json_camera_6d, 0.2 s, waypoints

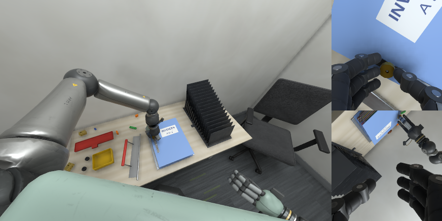R 309 286 483, -56 -43 71, -71 -19 -68, 32, tips 0 -26 145, 23 23 147, 0 24 147, -23 24 146. L -84 180 779, -5 61 79, 71 58 -40, 19, tips 0 19 144, 23 -17 146, 0 -18 146, -23 -16 146. Base. Head 10 50. Camera 794, 0 -64 -77
{"right": {"position": [0.309, 0.286, 0.483], "rotation": [-0.425, 0.882, 0.205, -0.714, -0.186, -0.675], "gripper": 0.032, "thumb": [0.000, -0.026, 0.145], "index": [0.023, 0.023, 0.147], "middle": [0.000, 0.024, 0.147], "ring": [-0.023, 0.024, 0.146]}, "left": {"position": [-0.084, 0.180, 0.779], "rotation": [0.698, -0.547, 0.462, 0.714, 0.577, -0.396], "gripper": 0.019, "thumb": [0.000, 0.019, 0.144], "index": [0.023, -0.017, 0.146], "middle": [0.000, -0.018, 0.146], "ring": [-0.023, -0.016, 0.146]}, "base": [0.000, 0.000, 0.000], "head": [0.176, 0.872]}

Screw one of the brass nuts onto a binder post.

{"right": {"position": [0.309, 0.286, 0.483], "rotation": [-0.424, 0.882, 0.206, -0.715, -0.186, -0.674], "gripper": 0.032, "thumb": [0.000, -0.026, 0.145], "index": [0.023, 0.023, 0.146], "middle": [0.000, 0.023, 0.147], "ring": [-0.023, 0.024, 0.146]}, "left": {"position": [-0.086, 0.182, 0.781], "rotation": [0.693, -0.549, 0.467, 0.719, 0.575, -0.392], "gripper": 0.039, "thumb": [0.000, 0.030, 0.145], "index": [0.023, -0.027, 0.147], "middle": [0.000, -0.027, 0.147], "ring": [-0.023, -0.026, 0.147]}, "base": [0.000, 0.000, 0.000], "head": [0.176, 0.872]}
